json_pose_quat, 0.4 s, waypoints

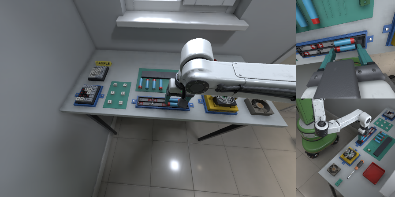R 755 134 42, 0 0 -100, 14 -99 0, 70. Base. Camera 509 209 432, 51 11 -85, 21 -98 0
{"arm": {"position": [0.755, 0.134, 0.042], "rotation": [0.000, -0.998, -0.069, 0.001], "gripper": 0.070}, "base": [0.000, 0.000, 0.000]}

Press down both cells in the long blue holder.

{"arm": {"position": [0.760, 0.135, 0.041], "gripper": 0.042}}
